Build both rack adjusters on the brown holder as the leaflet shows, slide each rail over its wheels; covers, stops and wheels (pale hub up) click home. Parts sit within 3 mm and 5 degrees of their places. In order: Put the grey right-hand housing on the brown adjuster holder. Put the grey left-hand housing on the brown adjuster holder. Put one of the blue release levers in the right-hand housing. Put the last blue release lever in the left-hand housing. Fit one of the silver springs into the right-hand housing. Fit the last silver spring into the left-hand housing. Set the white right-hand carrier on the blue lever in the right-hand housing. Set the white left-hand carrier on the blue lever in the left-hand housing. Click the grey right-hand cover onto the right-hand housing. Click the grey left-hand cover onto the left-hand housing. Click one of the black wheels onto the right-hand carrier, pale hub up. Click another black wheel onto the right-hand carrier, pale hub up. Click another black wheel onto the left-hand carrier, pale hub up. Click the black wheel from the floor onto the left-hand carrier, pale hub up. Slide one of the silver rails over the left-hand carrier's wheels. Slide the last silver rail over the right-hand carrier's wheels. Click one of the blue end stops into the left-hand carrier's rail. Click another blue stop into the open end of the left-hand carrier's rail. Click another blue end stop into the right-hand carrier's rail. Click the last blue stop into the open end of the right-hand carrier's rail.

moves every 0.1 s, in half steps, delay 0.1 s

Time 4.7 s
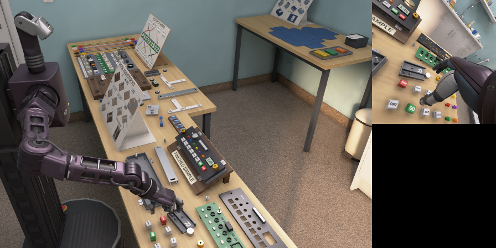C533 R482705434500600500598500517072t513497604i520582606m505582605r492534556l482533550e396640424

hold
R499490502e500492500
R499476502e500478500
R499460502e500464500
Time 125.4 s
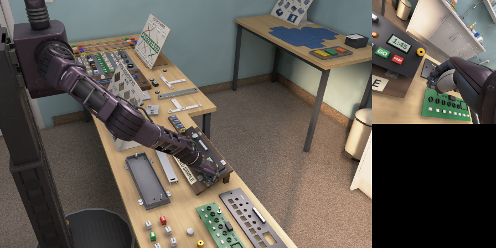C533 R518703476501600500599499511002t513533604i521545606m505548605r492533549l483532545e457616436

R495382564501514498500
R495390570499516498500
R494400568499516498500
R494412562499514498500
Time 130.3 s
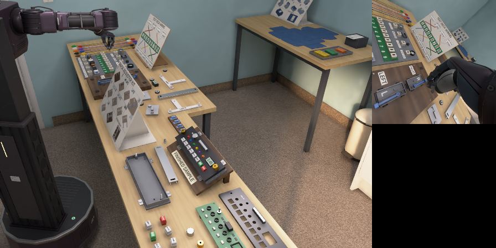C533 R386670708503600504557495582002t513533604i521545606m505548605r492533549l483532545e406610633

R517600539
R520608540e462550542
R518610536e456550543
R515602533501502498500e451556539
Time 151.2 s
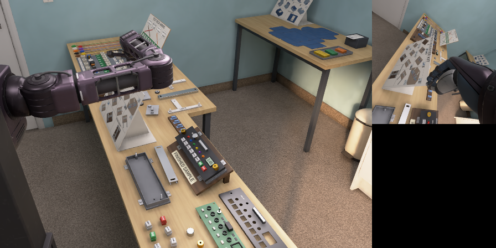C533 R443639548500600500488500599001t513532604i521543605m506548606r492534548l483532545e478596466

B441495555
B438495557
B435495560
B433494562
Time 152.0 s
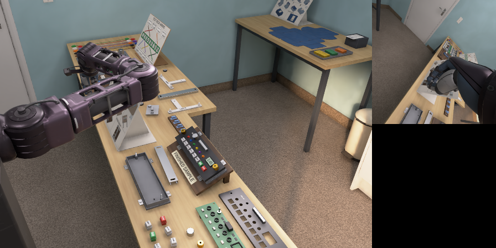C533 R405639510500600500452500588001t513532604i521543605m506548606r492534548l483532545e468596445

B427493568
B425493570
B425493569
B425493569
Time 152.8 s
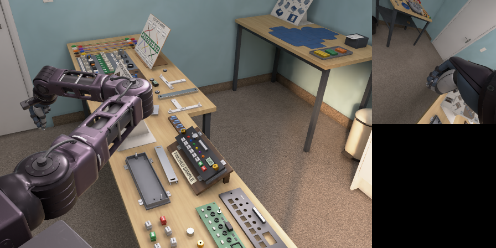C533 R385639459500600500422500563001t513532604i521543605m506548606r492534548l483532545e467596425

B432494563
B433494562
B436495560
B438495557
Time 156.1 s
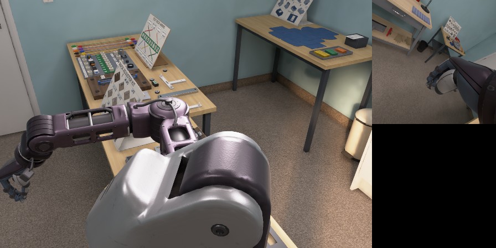C533 R403639388500600500401500512001t513532604i521543605m506548606r492534548l483532545e490596401

B464472500
B460469500
B456466500
B453464500
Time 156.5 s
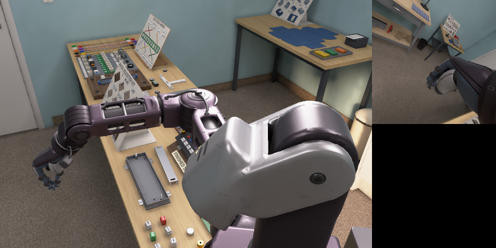C533 R423639400500600500401500512001t513532604i521543605m506548606r492534548l483532545e512596414

B451462500
B448459500
B446458500
B444457500
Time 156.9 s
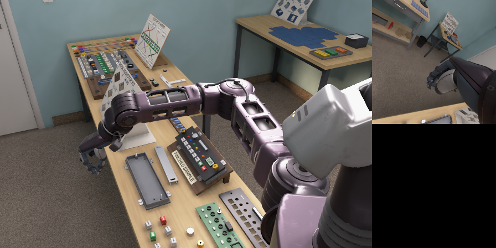C533 R447639415500600500401500512001t513532604i521543605m506548606r492534548l483532545e536596428

B443455500
B442455500
B441455500
B441454500
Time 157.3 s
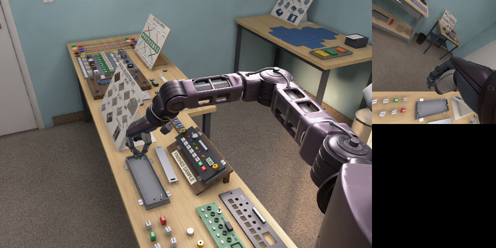C533 R474639431500600500401500512001t513532604i521543605m506548606r492534548l483532545e563596445

B442454500
B443456500
B444457500
B446458500
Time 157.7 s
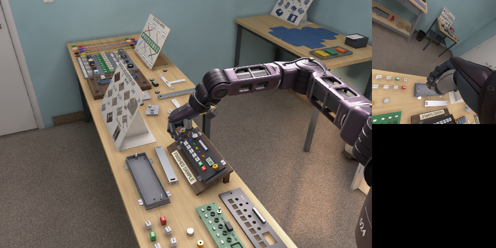C533 R501639448499600500401499512001t513532604i521543605m506548606r492534548l483532545e590596461

B448459500
B450461500
B453463500
B455465500
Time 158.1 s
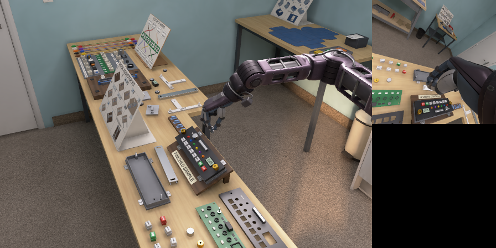C533 R522639460499600500401499512001t513532604i521543605m506548606r492534548l483532545e608596472

B459468500
B463471500
B467474500
B471478500
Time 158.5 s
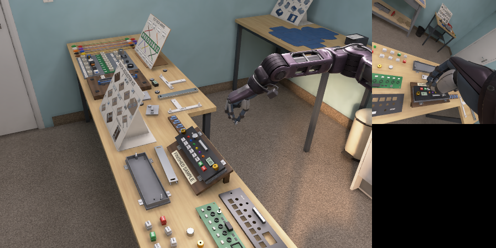C533 R541639472499600500401499512001t513532604i521543605m506548606r492534548l483532545e627596484

B476482500
B480485500
B485488500
B490492500
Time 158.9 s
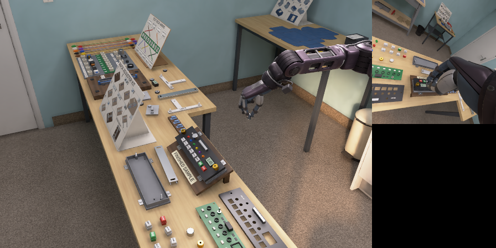C533 R552639478499600500401499512001t513532604i521543605m506548606r492534548l483532545e641596492

B495496500
hold
hold
hold
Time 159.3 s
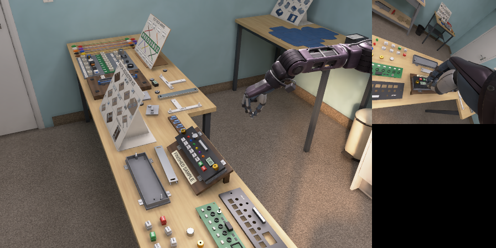C533 R553639479499600500401499512001t513532604i521543605m506548606r492534548l483532545e642596493

hold
hold
hold
hold
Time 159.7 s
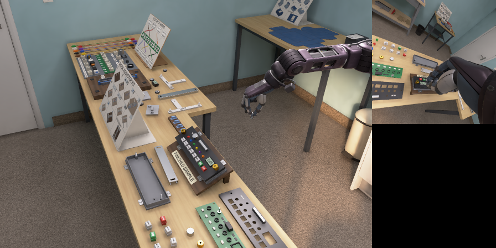C533 R553639480500600500401499512001t513532604i521543605m506548606r492534548l483532545e642596493

hold
B500498500
B501494500
B503488500
B505482500
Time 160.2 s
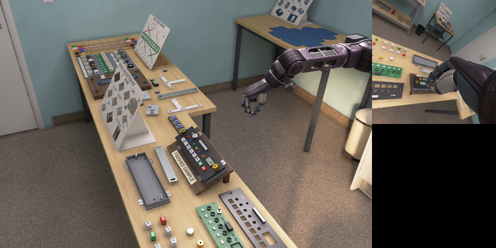C533 R553639481499600500401499512001t513532604i521543605m506548606r492534548l483532545e642596496

B506476500
B507470500
B508465500
B509461500
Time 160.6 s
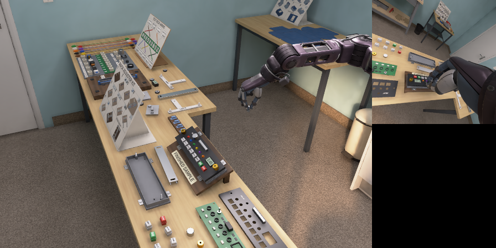C533 R552639492500600500401500512001t513532604i521543605m506548606r492534548l483532545e641596504

B510456500
B512451500
B512448500
B513445500
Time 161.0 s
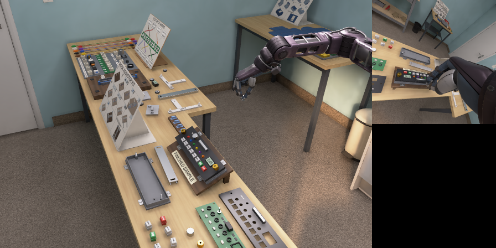C533 R549639515500600500401499512001t513532604i521543605m506548606r492534548l483532545e638596529

B513443500
B514442500
B514440500
B514440500
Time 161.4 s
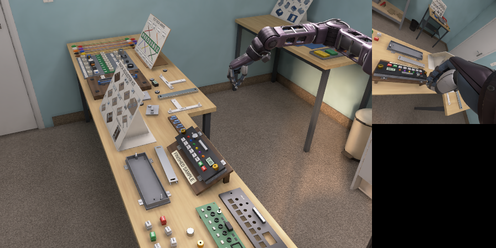C533 R547639538499600500401499512001t513532604i521543605m506548606r492534548l483532545e636596548

B514440500
B515440500
B514442500
B513444500
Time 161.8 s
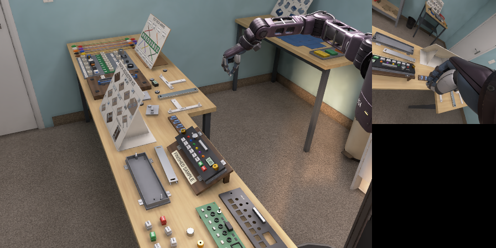C533 R543639568500600500401500512001t513532604i521543605m506548606r492534548l483532545e632596581

B512447500
B512450500
B511454500
B510458500
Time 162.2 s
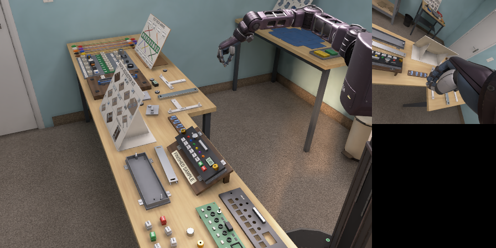C533 R540639590500600500401500512001t513532604i521543605m506548606r492534548l483532545e629596603

B509462500
B508467500
B507472500
B505478500
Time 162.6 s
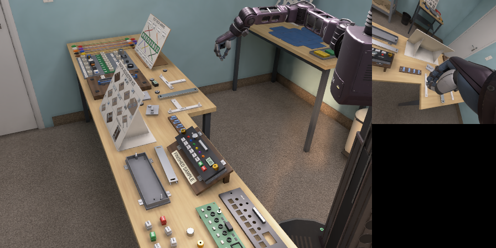C533 R538639605500600500401500512001t513532604i521543605m506548606r492534548l483532545e627596618

B504484500
B502490500
hold
hold
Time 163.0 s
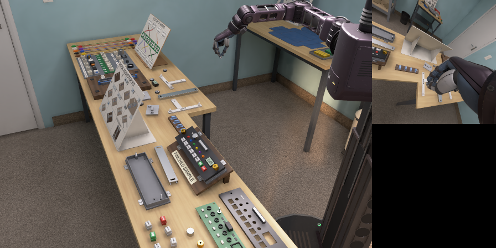C533 R538639610500600500401500512001t513532604i521543605m506548606r492534548l483532545e627596623

hold
hold
hold
hold
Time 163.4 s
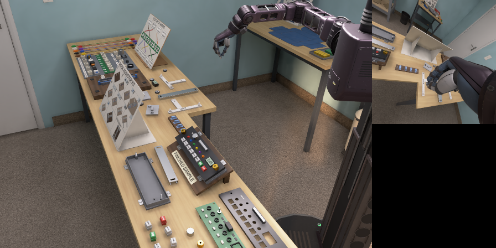C533 R538639609500600500401499512001t513532604i521543605m506548606r492534548l483532545e627596623

B501498500
R501498496 B502495500
B504491500
B505487500
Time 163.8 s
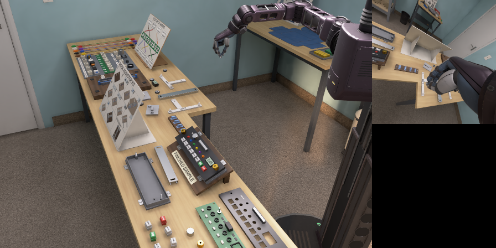C533 R538639611499600500401499512001t513532604i521543605m506548606r492534548l483532545e626596625

B507483500
B508479500
B510475500
B511472500
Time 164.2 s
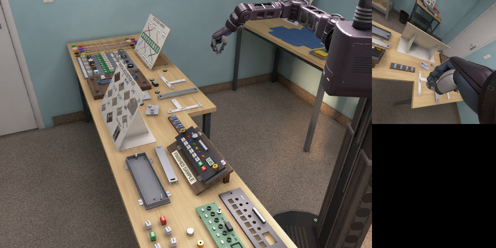C533 R535639620499600500401499512001t513532604i521543605m506548606r492534548l483532545e624596634

B512469500
B513465500
B515462500
B516459500
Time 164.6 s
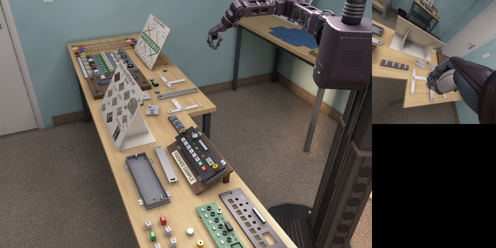C533 R532639633500600500401499512001t513532604i521543605m506548606r492534548l483532545e621596645

B517456500
B518454500
B520451499
B521449499
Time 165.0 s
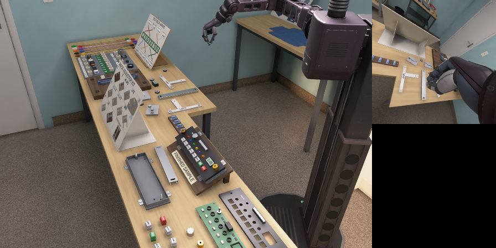C533 R526639654499600500401499512001t513532604i521543605m506548606r492534548l483532545e616596665

B521446500
B522445500
B523442500
B523441500
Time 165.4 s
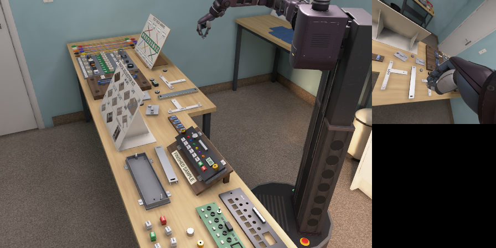C533 R520639678499600500401499512001t513532604i521543605m506548606r492534548l483532545e610596688

B524439500
B524439500
B525438500
B525437500
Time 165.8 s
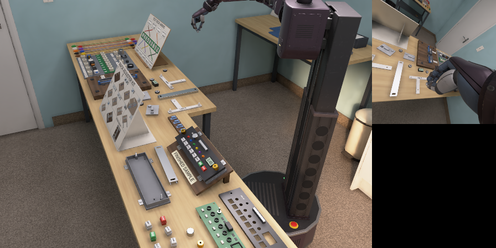C533 R513639705500600500401500512001t513532604i521543605m506548606r492534548l483532545e602596715

B525437500
B525436500
B525437499
B525437499
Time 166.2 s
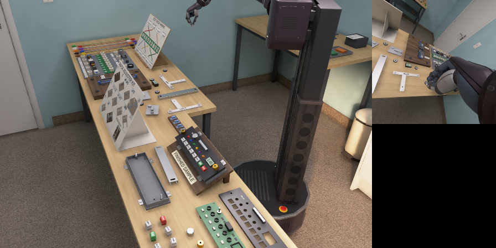C533 R505639734500600500401500512001t513532604i521543605m506548606r492534548l483532545e595596743

B524438500
B524438500
B524439500
B523442500
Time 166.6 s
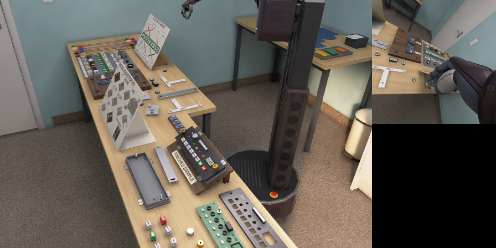C533 R497639765500600500401500512001t513532604i521543605m506548606r492534548l483532545e586596778

B523442500
B523443500
B521446500
B520449500
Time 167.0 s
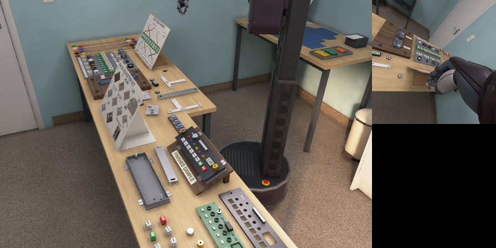C533 R490639791500600500401500512001t513532604i521543605m506548606r492534548l483532545e579596804

B519451500
B519453500
B518456500
B516459500
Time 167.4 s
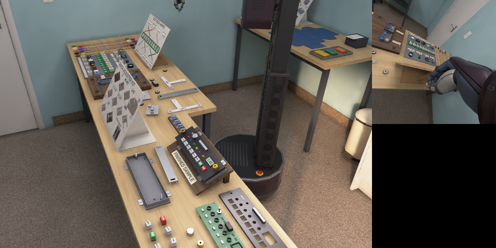C533 R485639812500600500401500512001t513532604i521543605m506548606r492534548l483532545e573596825

B515462500
B514465500
B512469499
B511471499
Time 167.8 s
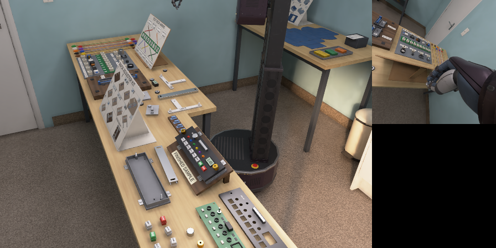C533 R480639828500600500401500512001t513532604i521543605m506548606r492534548l483532545e569596841

B510475500
B508479500
B507483500
B505487500
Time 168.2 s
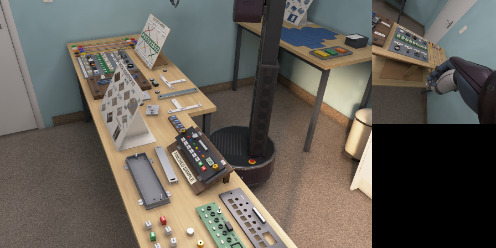C533 R478639837500600500401500512001t513532604i521543605m506548606r492534548l483532545e567596849

B504490500
B502494500
hold
hold
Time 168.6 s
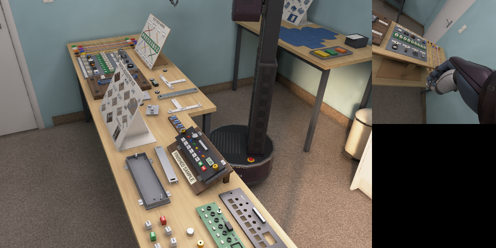C533 R477639840500600500401500512001t513532604i521543605m506548606r492534548l483532545e566596854

hold
hold
hold
B501500501
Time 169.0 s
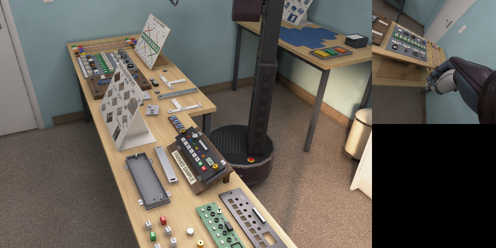C533 R477639840500600500401500512001t513532604i521543605m506548606r492534548l483532545e566596854

B504498507
B510495517
B518493529
B525491540
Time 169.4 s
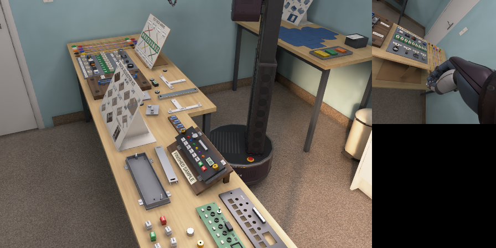C533 R470639837499600500400499508001t513532604i521543605m506548606r492534548l483532545e557596854

B531488550
B536486558
B541485566
B545484571
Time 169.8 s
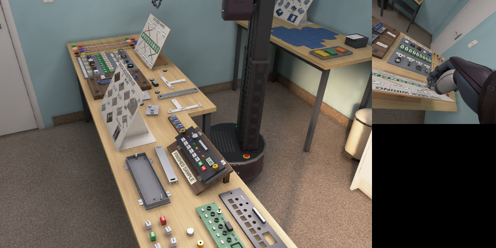C533 R439639821499600500400499491001t513532604i521543605m506548606r492534548l483532545e523596853

B548483576
B549483578
B549483579
B548483577
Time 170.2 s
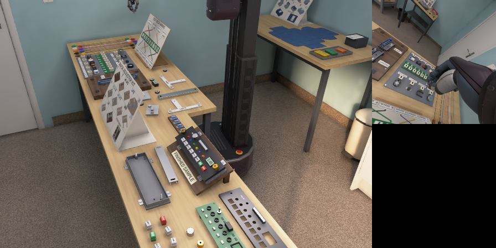C533 R403639792500600500405500468001t513532604i521543605m506548606r492534548l483532545e478596842

B547483576
B544484571
B540485564
B535487557
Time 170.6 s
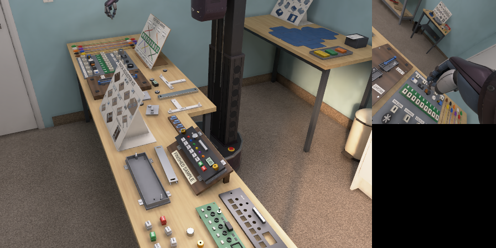C533 R377639758500600500414500449001t513532604i521543605m506548606r492534548l483532545e439596823

B529489547
B523491537
B516494526
B509496515
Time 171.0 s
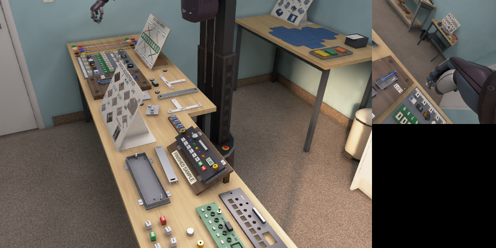C533 R366639739500600500420500440001t513532604i521543605m506548606r492534548l483532545e423596812

hold
hold
hold
hold
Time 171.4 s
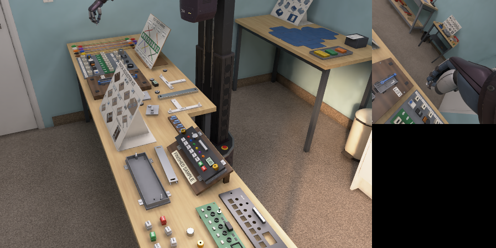C533 R366639736499600500421499438001t513532604i521543605m506548606r492534548l483532545e419596808

hold
hold
hold
hold
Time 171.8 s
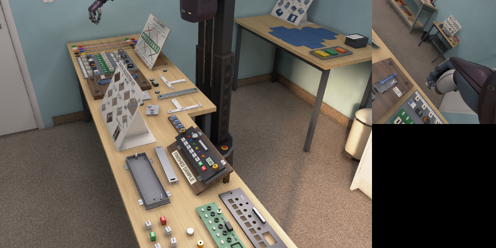C533 R365639736500600500421500438001t513532604i521543605m506548606r492534548l483532545e419596808

R508520492500492500500
R514544482500484500500
R520570474499476502500
R524588466497468503500
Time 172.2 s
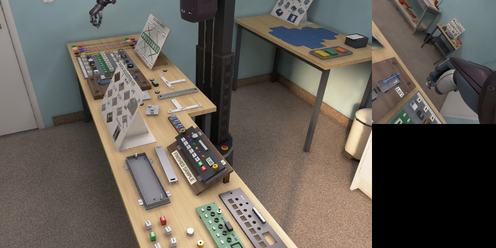C533 R367648733499600499428499431001t513532604i521543605m506548606r492534548l483532545e418598807

R529602463499464502500
R530610460499462502500
R530614458496460501500
R530616458496458501500e481536453
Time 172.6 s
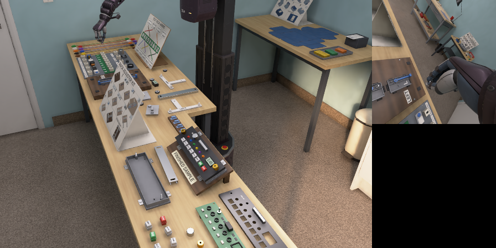C533 R373670725499600498450497414001t513532604i521543605m506548606r492534548l483532545e415605801

R530616458497460503500
R528612459497462503500
R528610465498464501500
R524606468498468501500
